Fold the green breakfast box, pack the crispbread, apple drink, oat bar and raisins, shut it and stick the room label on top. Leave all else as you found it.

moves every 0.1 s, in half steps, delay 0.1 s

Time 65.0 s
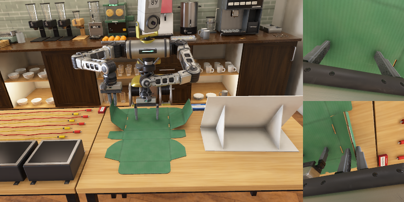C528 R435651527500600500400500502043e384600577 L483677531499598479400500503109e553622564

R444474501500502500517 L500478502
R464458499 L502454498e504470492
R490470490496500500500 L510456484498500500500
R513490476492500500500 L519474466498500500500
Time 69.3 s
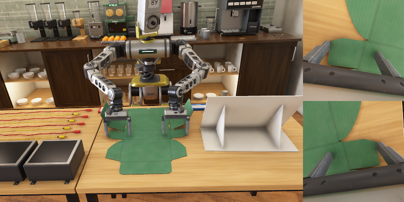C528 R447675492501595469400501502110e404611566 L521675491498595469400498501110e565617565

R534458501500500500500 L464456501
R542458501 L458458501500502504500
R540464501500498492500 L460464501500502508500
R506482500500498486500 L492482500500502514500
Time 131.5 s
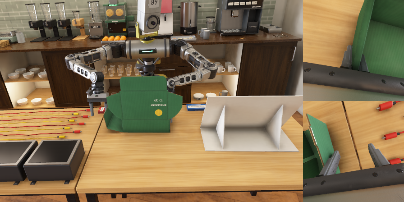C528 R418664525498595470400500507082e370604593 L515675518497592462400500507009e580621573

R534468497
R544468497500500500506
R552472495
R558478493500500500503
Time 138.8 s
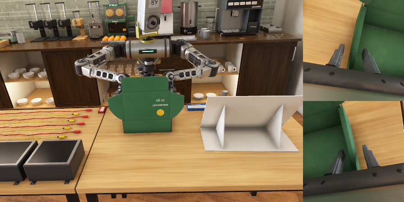C528 R453665520499591460400500502044e389607574 L516664519500591459400500500044e581616573

R463450535510538486500 L555462551514446514500
R447480555514558478500 L575490568518426518500
R433502569519574474540 L586506580520414518540
R426512574521580476540e445502557 L590514586520408514540
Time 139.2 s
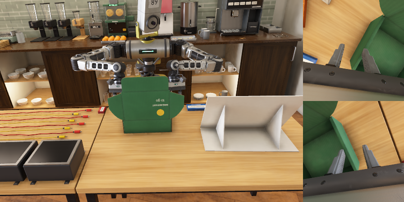C528 R446653527499594466405509529044e382602579 L527653529504595468407492465044e589612577

R426514574520582478536e443498565 L592514586518404510540
R426512574520582482500 L592514586516404506511
R426512576520584484500 L590514584516406504500
R426512576520584486500 L578512576514416502500e547484569
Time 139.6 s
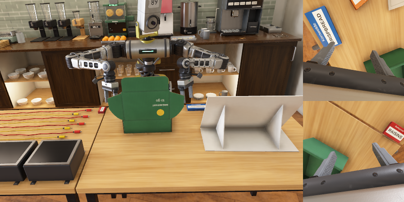C528 R430655544498598481441514579088e370603592 L546656547511598486451493413087e602613591

R426512574520582490500 L563510561510432498500e537482559
R437510565518572494500 L537506535506462498500
R451508551516558496500
R473504529510534498500 L502502502502498500500
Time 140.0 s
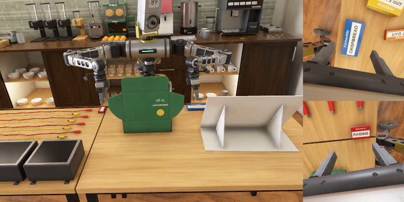C528 R415657559499600496497504600088e362602609 L560657560514599499497499400087e610610603

hold
R498500500
hold
L500504500
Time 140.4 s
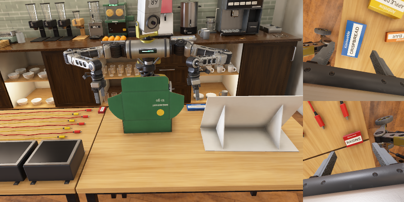C528 R412658563500600500512500599088e360602613 L560657560514599500499500400087e610610603

L498524500
L498550500
L498570500
L498578500
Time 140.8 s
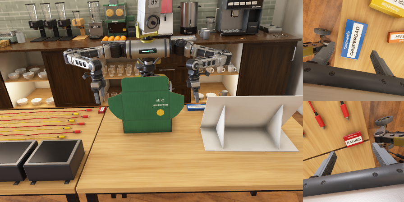C528 R411658563500600500512500599088e360602613 L560663560514599500498500400087e609612603

L498562500
L500540500
L500520500
L500512500500500500460
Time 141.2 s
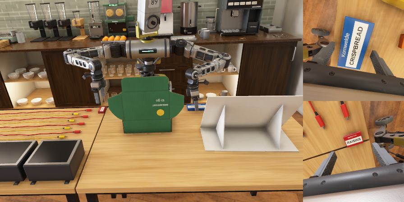C528 R412658563500600500512500599088e360602613 L559676560514599500498500400087e609617604

L500506498500500500460
L500502500500500500460
L500500500500500500460
L500498500500500500490
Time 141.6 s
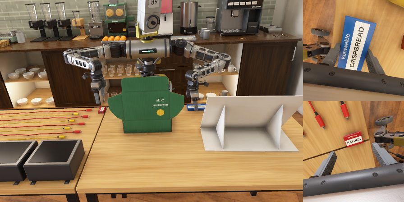C528 R412658563500600500512500599088e360602613 L559678560514599500498501400060e609617604

L500498500500500500490
L500494500498500500490
L500478500
L498458498500502500500
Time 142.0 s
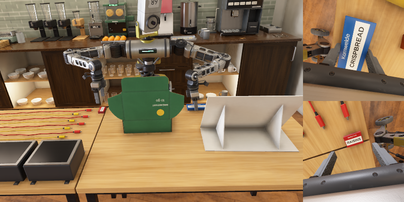C528 R412658563500600500512500599088e360602613 L559677560515599500498500400059e609617604

L488432492502510502500
L472414481502520502500
L451416465502536502500e473484441
L431428451502552502500e456484421
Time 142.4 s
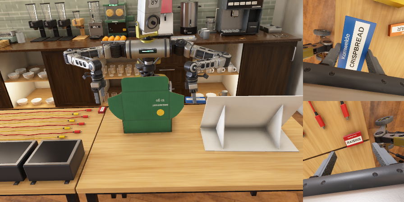C528 R412658563500600500512500599088e360602613 L553659556513599498483500401059e606613597

L419438442502562504500e444470415
L413448440502566504500e442458421
L409460436500568502500e434462425
L405474434498570502500e425478430
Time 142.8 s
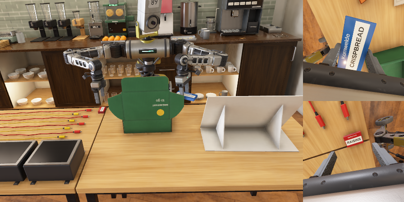C528 R412657563500600500512500599088e360602613 L538648545510599495444501417059e597608583

L403484432498572502500
L403492432498574502500
L403508432496574500500
L405526434494572500500
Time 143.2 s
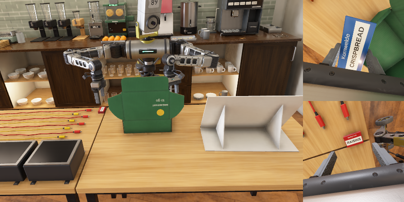C528 R412658563500600500512500599088e360602613 L514646528504599490406501465059e575604567

L417532442496562500500
L435528455496550500500
L465518473496528500500
L490508492498510502500
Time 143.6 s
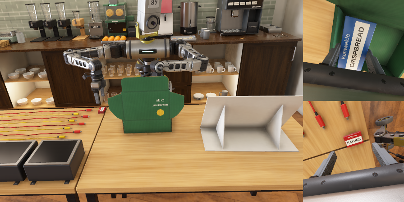C528 R411658563500600500512500599088e360602613 L500651519501599487400501500059e563605562

hold
hold
L500518498
L500540496
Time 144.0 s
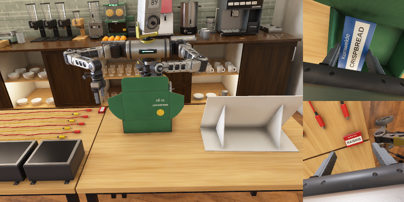C528 R412658563500600500512500599088e360602613 L500652519500599486400500501059e562606562

L500564492e496526502
L500580490e496530504
L500580492
L500568494
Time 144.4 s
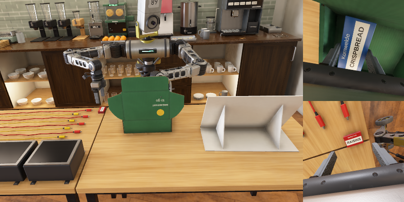C528 R412658563500600500512500599088e360602613 L500666517500599487400500501059e561611563

L500548496
L500532498
L500520500
L500512502500500500510
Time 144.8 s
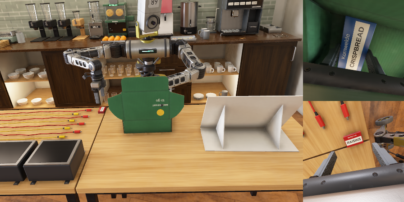C528 R412658563500600500512500599088e360602613 L500676516500599486400500501059e560617564

L500504500500500500508
hold
L500500500
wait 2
L500496500
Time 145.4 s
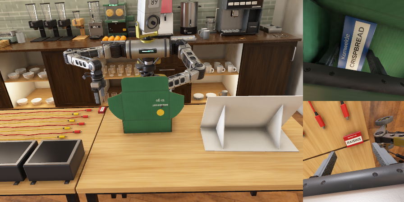C528 R412658563500600500512500599088e360602613 L500677516500599487400500501067e560618564

L500480500
L500460500
L500430500
L502408500e506452492
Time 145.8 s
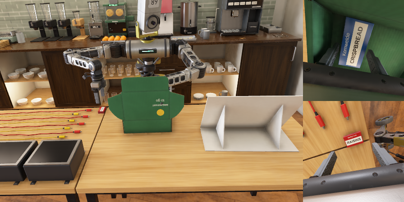C528 R412658563500600500512500599088e360602613 L500671516500599486400500501067e561616564

L516408500500498500500
L536428503500496498500
L568462503500492500500
L596490506500488500495
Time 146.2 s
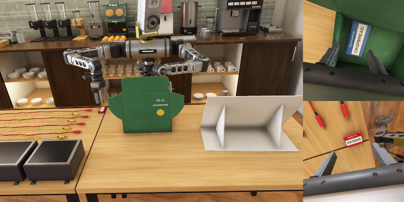C528 R411658563500600500512500599088e360602613 L506653517500599486400500499067e564607563

L610506506502488500500
L610508506502488500500e581500544
L612510508500488500500e575498546
L614508508500486498500e571496550
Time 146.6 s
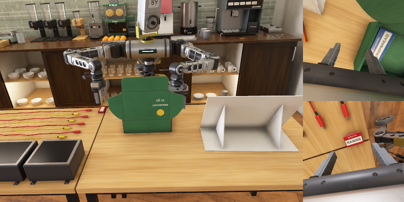C528 R412658563500600500512500599088e360602613 L529654518501599486401500490062e581607571

L612510508500486500500
L610508506500488500500
L612508506500488500500
L610508506500488498500
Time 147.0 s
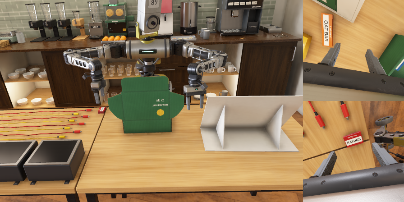C528 R412658563500600500512500599088e360602613 L553656520503599486402500480062e596607582

L596508506500488498500
L576506506500490500500
L544504503
hold
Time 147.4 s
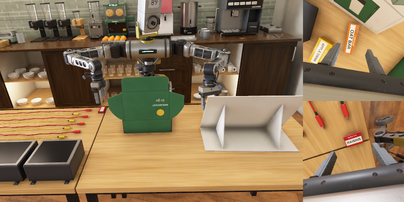C528 R412658563500600500512500599088e360602613 L572657521504599487404500473062e604607592

L500500500
hold
hold
hold
L500524500
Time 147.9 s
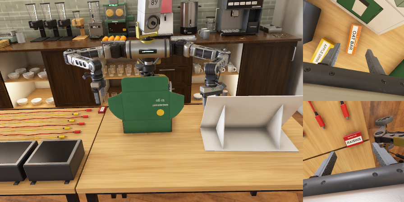C528 R412658563500600500512500599088e360602613 L573658521504599487404500473062e604607593

L500550500
L500572502502502500500e498518502
L500578502e496520500
L500562500e496514498
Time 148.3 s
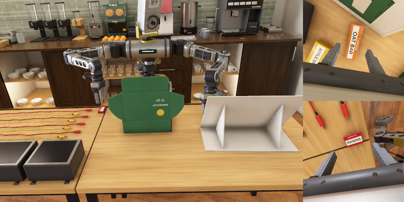C528 R412657563500600500512500599088e360602613 L573669521504599487404500474062e604610593

L500540500e498510500
R500500500 L500520500498500500500
L500512500
hold
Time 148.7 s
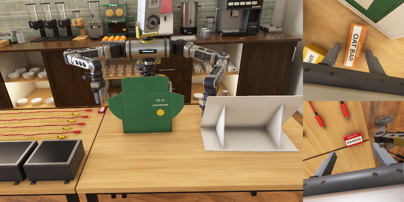C528 R412658563500600500512500599088e360602613 L573677522504599487404500474062e603612592

L500502500
L500500500500500500460
L500500500500500500460
L500498500500500500460
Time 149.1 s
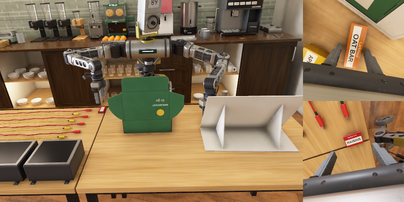C528 R412658563500600500512500599088e360602613 L573678521504599487404500474039e603613592

L500500500500500500490
L500498500500500500490
L500498500500500500490
L500494500
L500480500
L498462500
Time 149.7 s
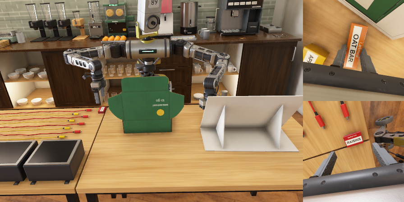C528 R412658563500600500512500599088e360602613 L573677522504599487404500474033e603612593

L488438500
L472422499500502500500
L446424497500506500500
L422438496502508500500
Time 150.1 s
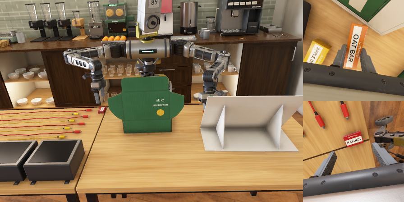C528 R412658563500600500512500599088e360602613 L569663521504599486403500475033e603608590

L406444494502508500500
L402448494500508500500e457480449
L400458496500508500500
L396468496500510500500
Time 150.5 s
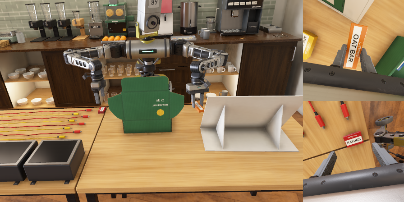C528 R412658563500600500512500599088e360602613 L551652520503599487402500480033e596606582

L392478496500510500500
L390482494500510500500
L388484494500510502500
L388488496500510502500e423488458
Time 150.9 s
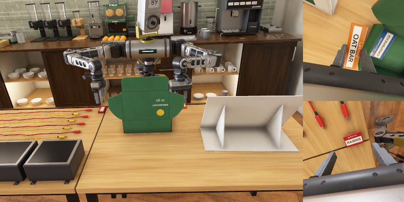C528 R412658563500600500512500599088e360602613 L528646519502599487401501487033e583604571

L390498496500510500500e417490462
L392508496498510500500e415500468
L392520496498510500500e411508474
L396526494500510502500e410508480
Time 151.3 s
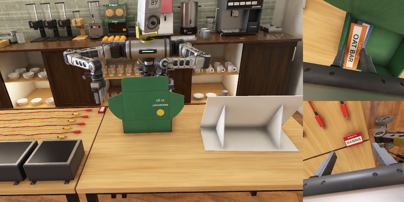C528 R412658563500600500512500599088e360602613 L504646518501599487400501495033e564603563

L408526496500508502500e418506486
L428522496498506500500
L460512497498504500500
hold
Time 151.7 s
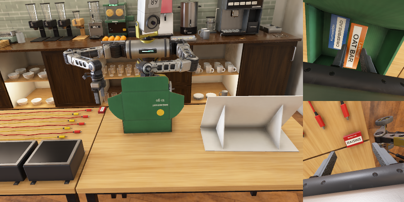C528 R412658563500600500512500599088e360602613 L485651517501599487400501501033e547604560

L500498500
hold
L500500500
hold
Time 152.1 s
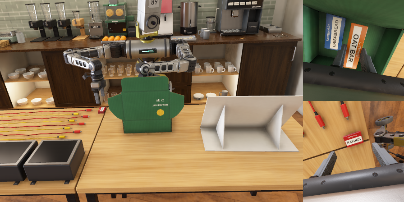C528 R412658563500600500512500599088e360602613 L483651517500599486400500501033e546604560

R500514500500498500500 L500510498
R498536500500494500500 L500526498
R498560502500490500500 L500550494
R498578502500486500500 L500572492
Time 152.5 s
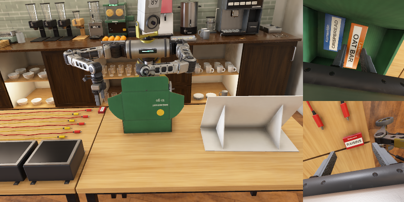C528 R411663563500600500509500600088e360603613 L483655517500599486400500501033e545606560

R498572500500488500500 L502580492
R498552500 L502574492
R500530500 L500558494
R500516500 L500542496
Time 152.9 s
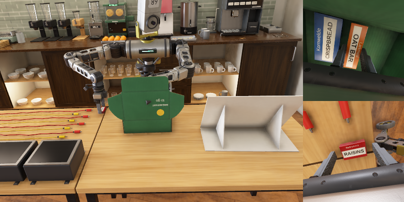C528 R411677563500600501502499600088e361607612 L483673515500599486400501501033e544615561

R500508500498500500460 L500526500e498504500
R500502500498500500460 L500514500
R500498500500500500460 L500506500500500500510
R500498500500500500490 L500504500500500500509
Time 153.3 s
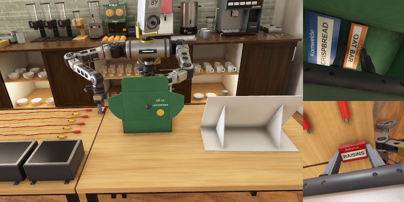C528 R411678563500600500502500600059e361607612 L483677515500599486400501501034e543616561

R500498500500500500490
R500498500500500500490
R500488500 L500498500
R500472500
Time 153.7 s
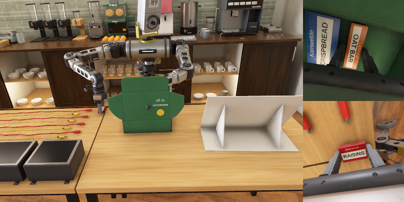C528 R411677563500600500502500600059e361607612 L483677515500599486400501501042e543616561

R506448498500494500500 L500486500
R518424492502486500500 L500470500
R536414481502474500500e511482462 L500444500
R561420469500456500500e523484434 L500416500
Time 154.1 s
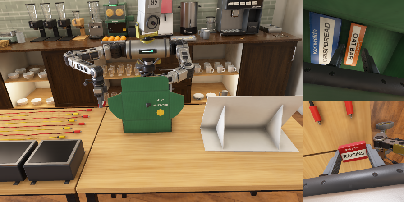C528 R414664562500600500495500600059e361605612 L483672515500599486400500501042e544615561

R577430460500442500500e536482415 L510404502
R585440458500436500500e552486405 L528416507
R591452454500434500500e558486407 L556444513
R597466450500428500500e570490407 L584476522502502500500
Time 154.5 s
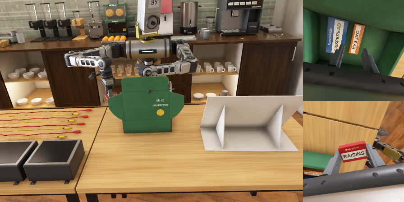C528 R433649552500600500448500585059e372600590 L489653516500599486400501501042e551605560

R599478448500426500500 L603498526502502500517
R601486448500426500500 L609504528500502500500
R599498450500426500500 L611506530500504500500
R597516450498426498500 L611506530
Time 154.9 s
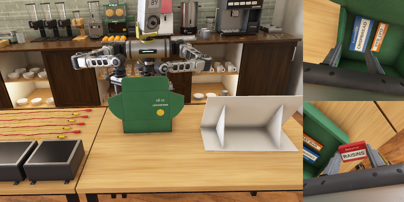C528 R452645542499600501414499550059e386599576 L509653521500599486400500503059e568606564

R589530454498432498500 L613506528502502500500e593498554
R577532460498442500500 L611506528502502500500e587494560
R553524473498460500500 L609506528500504500500e583496568
R522512486500482498500 L609506530
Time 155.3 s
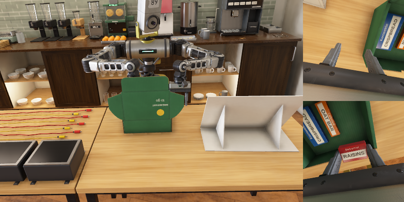C528 R470651533499600500400499505059e404601565 L533654528499599486400500505059e589606576

R502504496500496498500 L609504530502502498500
R498500500 L611504528502502498500
L611504528500502500500
L611504530500504500500
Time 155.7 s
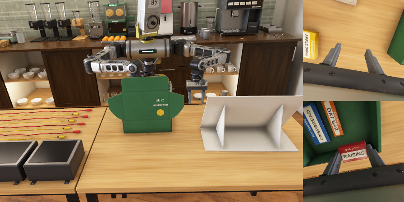C528 R471652532500600500400500501059e407602564 L557655534499599486400500507059e605606593

L609504528
L609504528
L603506526500502498500
L590504524
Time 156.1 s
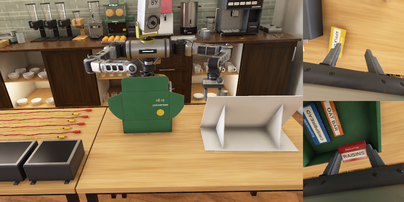C528 R471652532500600500400500501059e407602564 L581656541499599486400500509059e613604611

L562502515502502500500
L528500507
hold
hold
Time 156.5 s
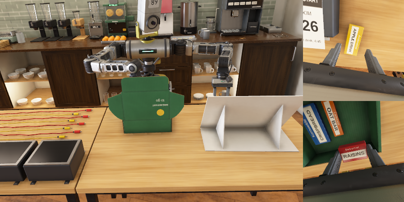C528 R471652532500600500400500501059e407602564 L592656543498599487401500511059e616602619

R500518500 L498524500
R500538500 L500552500
R500564500 L500572500
R500580500 L500578500
